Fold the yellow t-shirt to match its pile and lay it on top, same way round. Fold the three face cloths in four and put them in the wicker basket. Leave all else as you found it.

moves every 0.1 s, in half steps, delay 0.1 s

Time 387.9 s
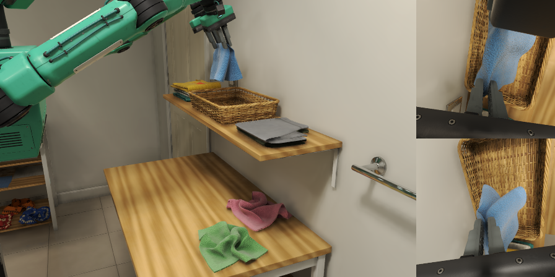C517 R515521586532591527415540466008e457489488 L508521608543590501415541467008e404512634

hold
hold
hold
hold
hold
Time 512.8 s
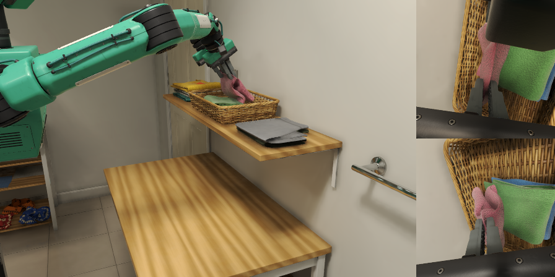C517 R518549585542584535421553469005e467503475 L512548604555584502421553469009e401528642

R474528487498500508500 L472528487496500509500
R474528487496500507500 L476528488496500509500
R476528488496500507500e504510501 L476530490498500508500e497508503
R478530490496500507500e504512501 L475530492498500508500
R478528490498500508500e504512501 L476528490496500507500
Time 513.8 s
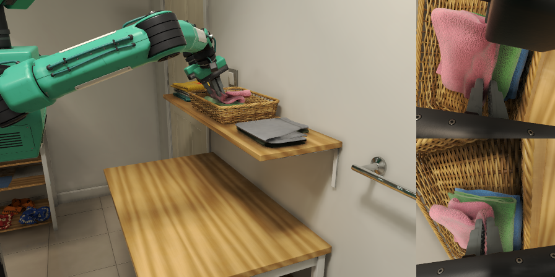C517 R508563581533589532416543467005e469507471 L502563599545589499416542467009e398534646

L498500500
hold
hold
R493498494 L493498496
R487500493500500500511 L487500493500500500507
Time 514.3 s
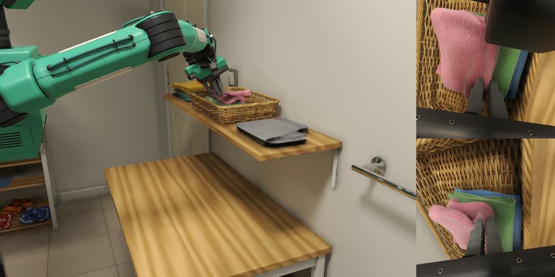C517 R508564581533589531416543467005e469507472 L502563599545589499416542467009e398534646

R489498493 L489498495
R495496497500500500510 L497496497500500500510
R502492500 L502492499
R504490501 L504490499
R498482500500500502500 L499482498500500502500
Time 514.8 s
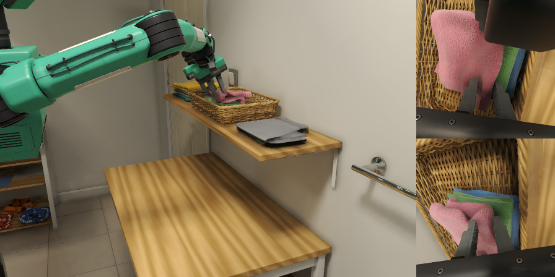C517 R507563580533589531416543467024e469506471 L501563599545589499416542467024e397534646

R491472496499500504500 L491470496499500504500
R484456492499500506500 L485456494499500506500
R482444491498500508506e491478502 L482444491496500507506
R483428494495500513500 L485430492495500513500
R487420495493500519500 L489418495494500517500
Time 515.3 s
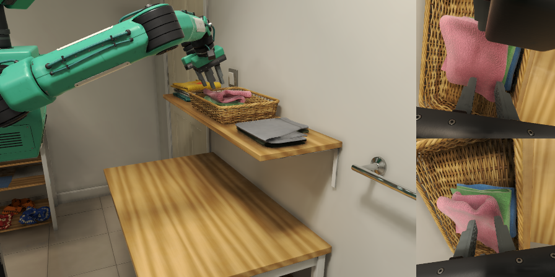C517 R505553579528591529414537466030e468503471 L498553598540591497413537466030e398530645

R493442496495500513500 L495440497495500513500
R499476498499500506500
R498496500 L499496498500500502500
hold
hold
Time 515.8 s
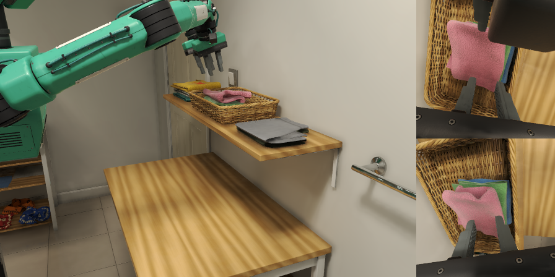C517 R504543579520594527411529465030e466500474 L498543598533594494411529465030e401524641

hold
hold
hold
R499500498
hold
hold
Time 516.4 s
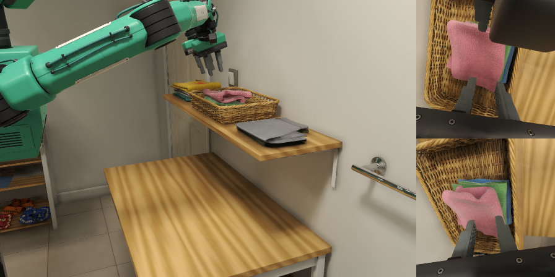C517 R504543579520594527411529465030e466500474 L498543598533594494411529465030e401523641

hold
R512508503497500503504 L485492509500500502510
R526518511496500507507 L477484519499500504519e485488511
R530526514495500511500 L473480524e484488513
R526526513495500511504 L474482522499500504510
R523530508495500511500 L473482518499500506500
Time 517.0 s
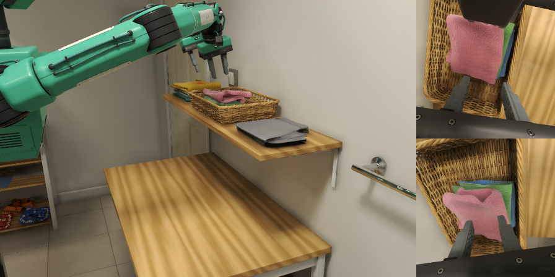C517 R508547581515596524410524464037e467504480 L494540601531595493410527465049e398522644

R521532507497500512500 L474478514497500505509
R517536504497500512500e496530549 L476480515497500505500
R514538503495500511500 L478482513499500506505
R510538502495500511500 L481486510
R506540500496500509503 L486490507500500502500
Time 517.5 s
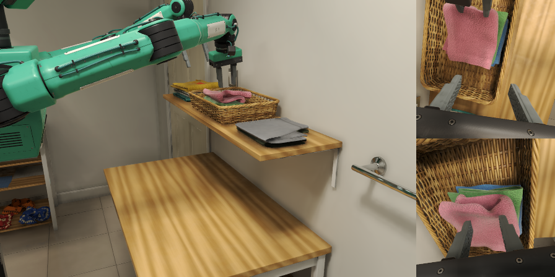C517 R514557584504598520408512463041e466511490 L488536606527596491409522464073e395520646

R503542497496500507500 L491494504500500502500
R499540496498500508504 L494494500
R495526495
R493512494500502500505 L497498497500500500503
R493502494
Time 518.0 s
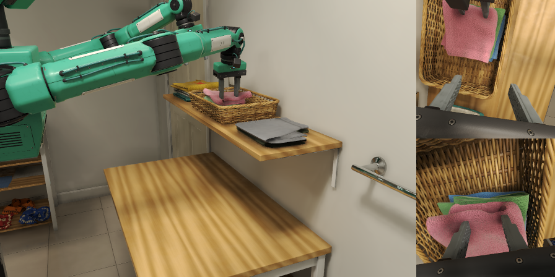C517 R515567584496598518407503463048e466518495 L486535608525596491409521464073e394520647

R493500496500500500505
R493498496
R493500496 L499498498
hold
R495496495
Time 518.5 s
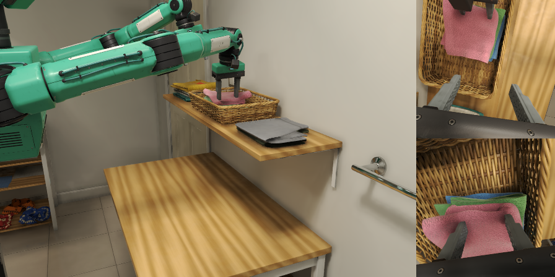C517 R514567584497598517407504463058e467518493 L486535608525596491409521464076e394520647

R495482495500500498500
R497466497501500496500
R493448496504500493500e495470497
R489434493505500489508
R482418489506500485500
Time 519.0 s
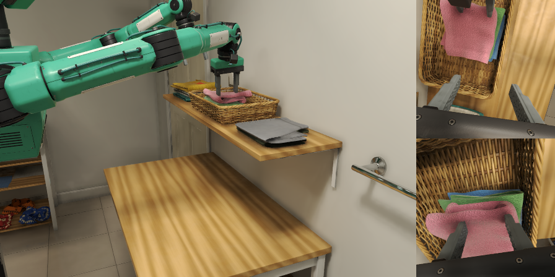C517 R513561584500598518407507463058e466514491 L486535608525596491409521464076e394520647

R474414487506500483513
R469416484505500487500e492452467
R468430486504500491500e491458477
R480456491
hold
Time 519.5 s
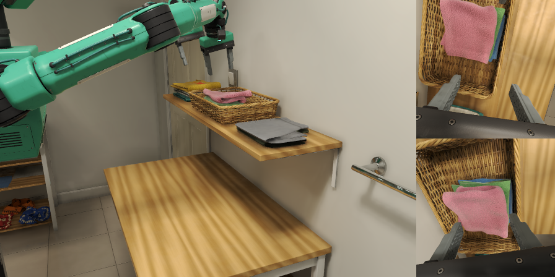C517 R507541581512597523409520464072e465501482 L486535608525596491409521464076e394520647

R499500498500500500500
hold
hold
hold
hold
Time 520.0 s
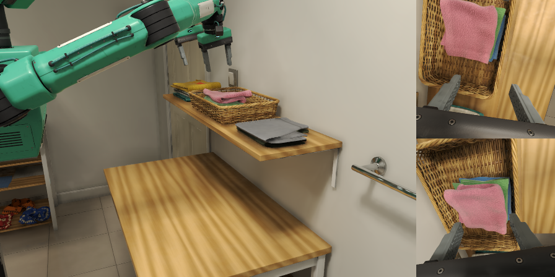C517 R506539581513596523409521464072e465500481 L486535608525596491409521464076e394520647

L497496497
R499498498
L497498495
hold
hold
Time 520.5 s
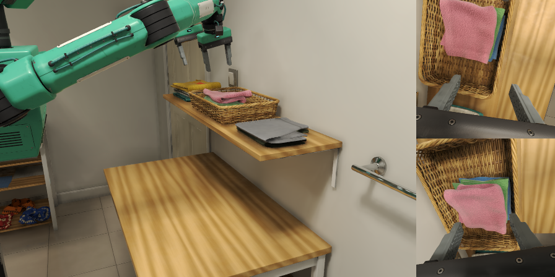C517 R506539581513596523409521464072e465499481 L486535608525596491409521464076e394520647

hold
R471488474500500500510 L470494497502500500508
R446480453498500500519 L442488494502500500516
R432474442e501474436 L426486490502500500500
R432478442498500500506e497474439 L426490490502498500506
R438486441 L430494493503498503500
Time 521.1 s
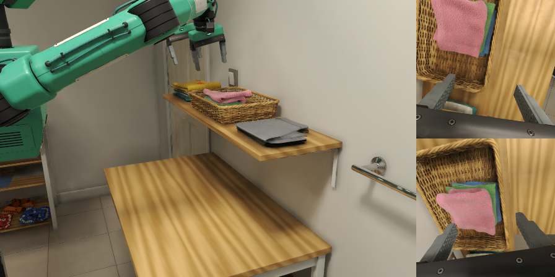C517 R498536573513597523409521464091e465495471 L477533607525596492409521465092e388520652

R442492442496502499504 L433498496503500503504e466500522
R444496443 L435500494e461498523
R442500442498500500504 L434500494502500500503
R439502439498500500500 L431500495
R441504438498500500500e493494445 L432504493502500499500
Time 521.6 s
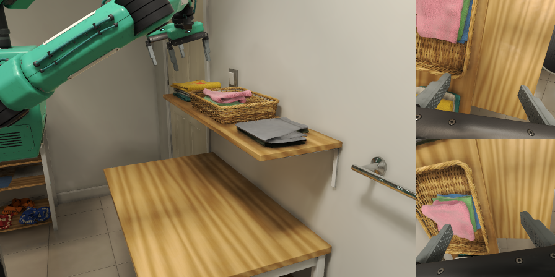C517 R482534559515597521409522464105e464491454 L459533606525597495409521464105e377520659

R445508439498500500500e491494444 L433512496
R447514439498500500504e493498445 L435516496502500500504
R448518437499500498500e493504445 L435518498504500501500
R448520436e491506444 L435520496
R449524434498500500500e491508446 L435524496502500500500
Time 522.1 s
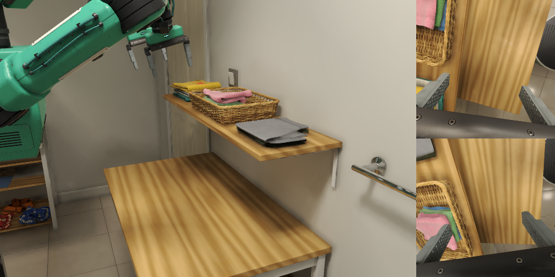C517 R468537543517597520410524464109e461489438 L441537606526597497409523465109e365523665

R453526439498500500500 L439522497502500499500
R470516462 L461514499
R489504485
R500500498
hold
